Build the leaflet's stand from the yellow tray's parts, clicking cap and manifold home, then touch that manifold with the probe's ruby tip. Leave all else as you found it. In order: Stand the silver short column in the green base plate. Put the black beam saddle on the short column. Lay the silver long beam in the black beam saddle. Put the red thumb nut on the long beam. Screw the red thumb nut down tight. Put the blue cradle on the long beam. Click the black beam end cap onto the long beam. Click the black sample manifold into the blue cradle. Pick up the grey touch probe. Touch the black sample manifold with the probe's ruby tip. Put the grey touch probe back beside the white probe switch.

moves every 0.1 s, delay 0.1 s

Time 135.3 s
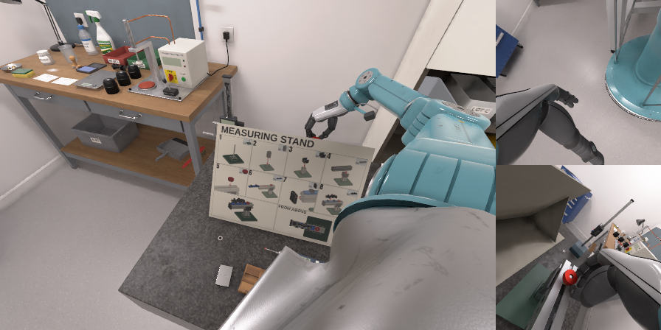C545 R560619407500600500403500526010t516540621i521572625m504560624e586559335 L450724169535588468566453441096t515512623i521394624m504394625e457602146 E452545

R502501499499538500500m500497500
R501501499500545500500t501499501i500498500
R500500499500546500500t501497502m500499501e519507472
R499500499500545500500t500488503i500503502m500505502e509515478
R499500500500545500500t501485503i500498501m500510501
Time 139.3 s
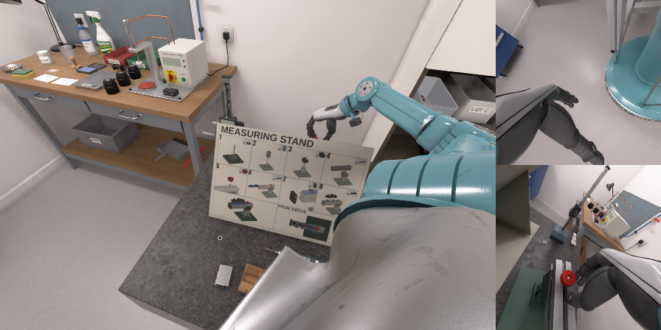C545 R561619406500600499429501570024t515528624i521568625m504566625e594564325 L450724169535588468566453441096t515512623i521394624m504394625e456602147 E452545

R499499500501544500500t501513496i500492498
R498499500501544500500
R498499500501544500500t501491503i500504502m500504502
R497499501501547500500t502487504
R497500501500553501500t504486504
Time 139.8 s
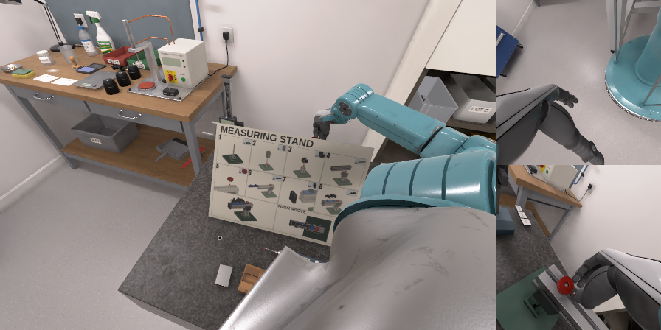C545 R561619406500600500502500600012t512535622i521562624m504563624e598567318 L450724169535588468566453441096t515512623i521394624m504394625e456602147 E452545

R496500500500554501500t506489503
R495500500500552500500t510492502
R495500502500549499500t512496502
R497500504501545499500t515501501e471488532
R500500505501542499500t520508501i500502500m500501500e469498526
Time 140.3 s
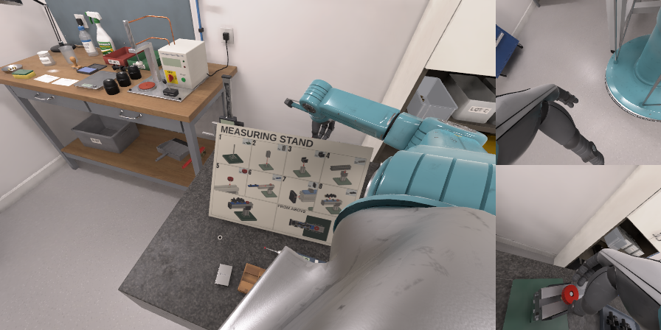C545 R560619406499600500576501565035t503516624i521565625m504566625e587566332 L450724170535588469566453441096t515512623i521394624m504394625e456602147 E452545

R503499504500537499500t521509500i500507500m500507500e467513518
R501499503500532500500t522512499i500506500m500508500e467517514
R501500503500522499500t519515498m500505500
R501500503500511499500t516516497
Rt514518497
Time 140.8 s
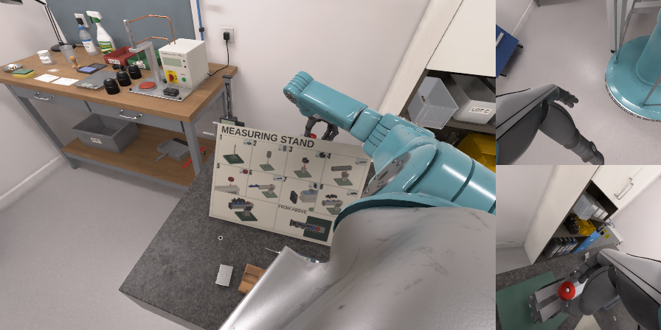C545 R560619406500600500599500511045t515511625i521571625m504573625e573569341 L450724170535588469566453441096t515512623i521394624m504394625e457602147 E452545

Rt513519496
R501501501500500500500t513521496
Rt512522496
Rt511522495
Rt510522495
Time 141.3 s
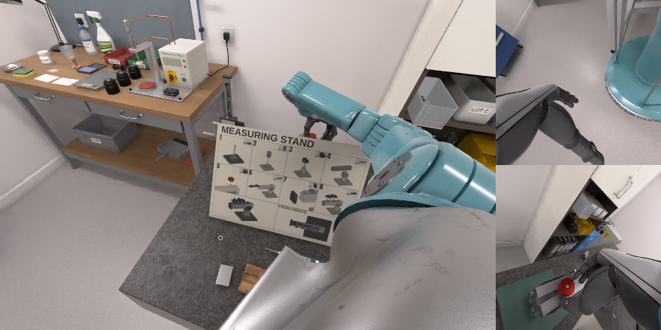C545 R559619406499600500599501511041t518516624i521572625m504572625e572570341 L450724170535588469566453441096t515512623i521394624m504394625e457602147 E452545

Rt509523495
Rt509514497i500508500m500507500
Rt509511497i500512500m500509500
Rt509509498i500513500
Rt509508498i500510500
Rt508508499
Rt508507499i500499500m500501500
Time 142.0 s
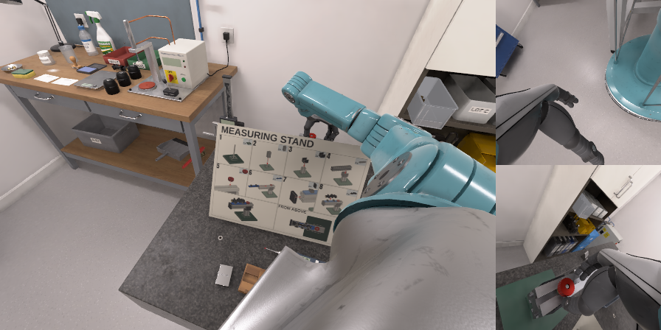C545 R559619406499600500599501511052t517516624i521585625m504581625e572570341 L450724170535588469566453441096t515512623i521394624m504394625e457602147 E452545

Rt508507499i500496500
Rt508507499i500495500
R501500504t507506499
R498499507501502499500
R494499509t507505500
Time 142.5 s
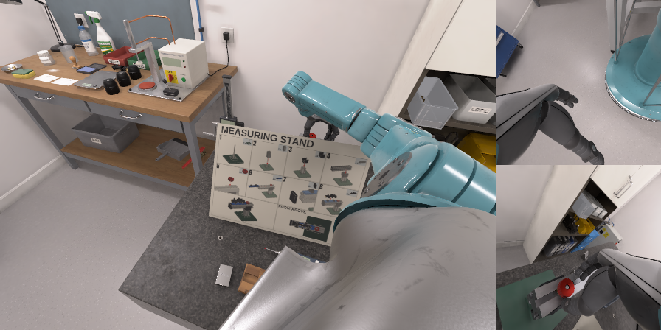C545 R559619406499600500599501510052t516515624i521582625m504582625e572570341 L450724170535588469566453441096t515512623i521394624m504394625e456602147 E452545

R490499509t509503500
R491500507t511502500
hold
R500500503t512502500
Rt512501500
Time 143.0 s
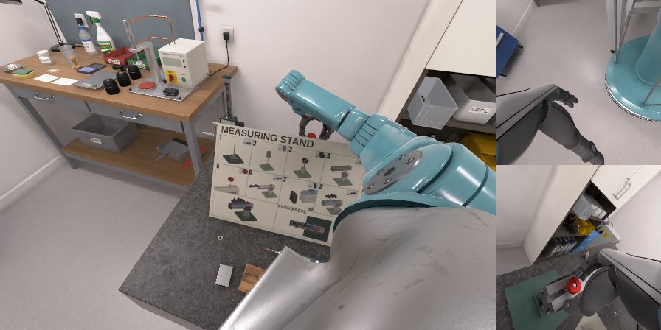C545 R555619408500600500600500509052t514515624i521582625m504582625e567571343 L450724170535588469566453441096t515512623i521394624m504394625e456602147 E452545

hold
R500499503t512501500
R501496503
R501496503t512501500
R500498504t505501500
R499501503t493498500
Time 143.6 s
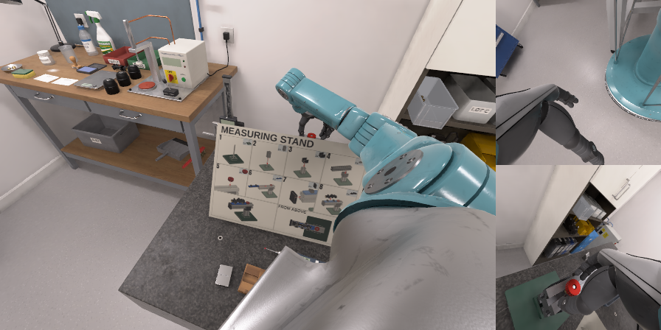C545 R555617409500600501600500509053t524514624i521582625m504582625e567571343 L450724169535588468566453441096t515512623i521394624m504394625e456602147 E452545

Rt490498500
hold
hold
hold
hold
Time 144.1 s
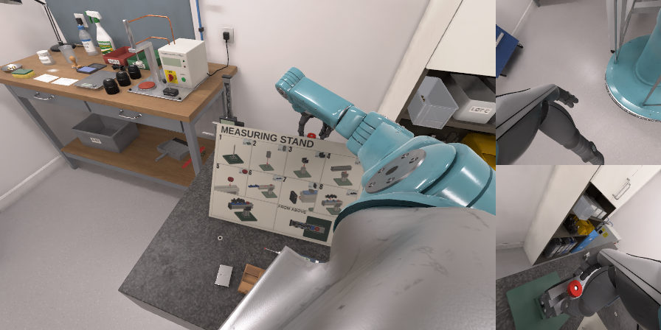C545 R555618410500600501600500509054t516512624i521582625m504582625e565571343 L450724169535588468566453441096t515512623i521394624m504394625e456602147 E452545

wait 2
R499500499t499505500i500495500m500495500
R499499498500499500500
R500499498500491500500t500505500i500495500m500495500
R500499499500481500500t500504500i500495500m500495500
R501500500500470500500t500502500i500498500m500499500
R501500500500463500500t500507499i500495499m500498499
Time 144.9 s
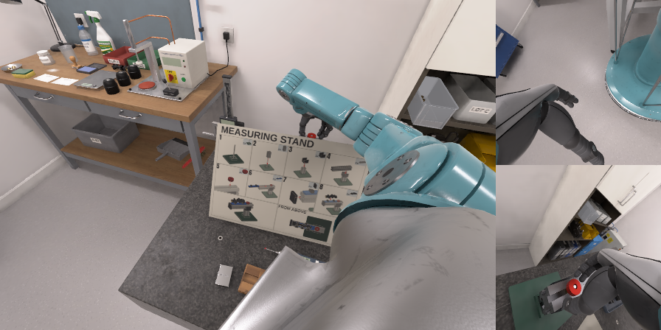C545 R555618409500600501598500518045t515517624i521577625m504577625e570570342 L450724169535588468566453441096t515512623i521394624m504394625e456602147 E452545

R500499500500465500500t500499500i501500500m499500500e535465491
R499499500499471500500t500505500i500496500m500497500
R498500500499474500500t500499501i500501501m500499501e519479492
R497501500499470501500t500499500e520503482
R500500500500464501500t500498500
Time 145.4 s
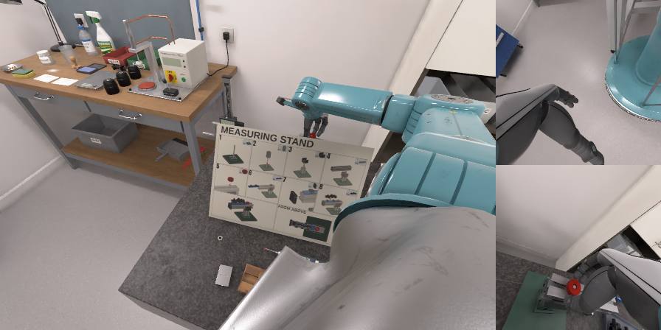C545 R555618409501600500569499572036t515522624i521572625m504573625e586556337 L450724169535588468566453441096t515512623i521394624m504394625e456602147 E452545

R503500500500461500500
R503499500501459499500
R501500500501458499500
R501500500500458500500
R501500500500458500500
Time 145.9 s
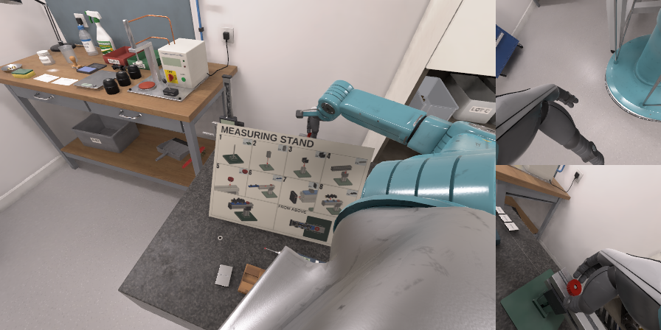C545 R555617409501600500504500600039t515520624i521574626m504574626e595564324 L450724169535588468566453441096t515512623i521394624m504394625e456602147 E452545

R500500500500458500500
R500500500500458499500
R500500501500458499500i500498500m500499500
R500500500500462500500t500505500i500494500m500494500
R499499500500470501500i500494500
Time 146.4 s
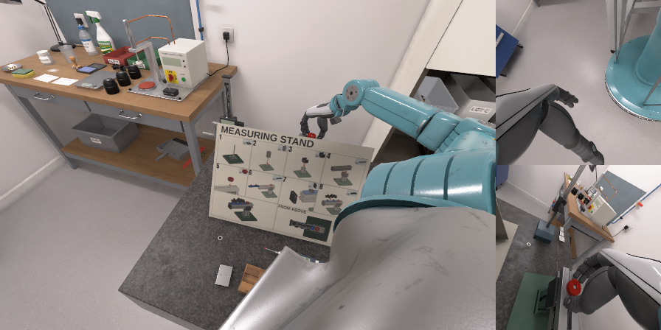C545 R555618409501600500434501575039t515520624i521574626m504574626e595562325 L450724169535588468566453441096t515512623i521394624m504394625e456602147 E452545

R499499500500486500500i500494499m500494499
R500500500500506500500t500504500e504497496
R500501499500524500500t500501500m500499500
R500500499500535500500t501506499i500496500m500499500
R500500500500540500500t501511497i500492498m500497499e509508485
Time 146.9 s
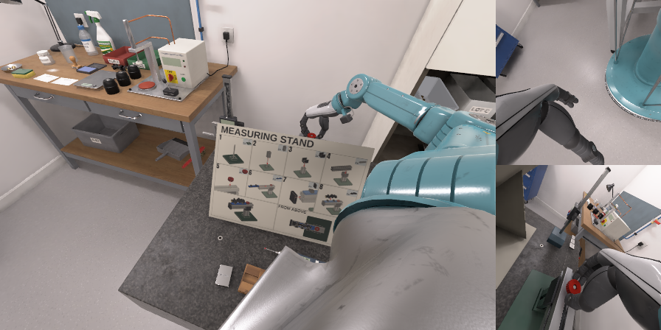C545 R555618409501600500427500568027t515524624i521567625m504567625e594560327 L450724169535588468566453441096t515512623i521394624m504394625e456602147 E452545

R500500500500542500500t501514496i499490497m500495498
R500500501501543501500i499490497
R501500501501543501500t502513497i499489497m500495499
R501499500501543500500
R500500500500543500500
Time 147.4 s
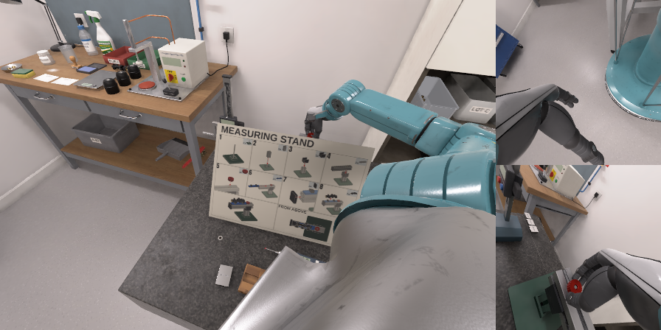C545 R555617409500600500493500600023t515527623i521566625m504566625e596563323 L450724169535588468566453441096t515512623i521394624m504394625e456602147 E452545

R500500500500543500500
R500500500500542500500
R500500500500539500500
R501500500500534501500t501511497
R502500499500531501500t501510498i499491498
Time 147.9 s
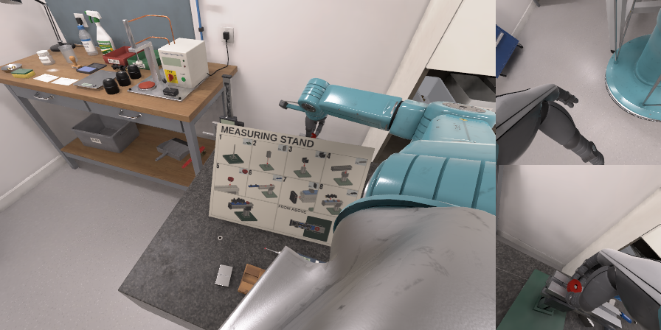C545 R555617409501600500564499577023t515528624i521566625m504566625e587557335 L450724169535588468566453441096t515512623i521394624m504394625e456602147 E452545

R501500499500528500500t500505499i500496499m500499499
R500500499500525500500t500501500i500501500m500501500
R500500499500516500500t499500500i500502500m500502500
Rt500499500i500502500m500503501
R500500499500501499500t500498500i500502500m500503500
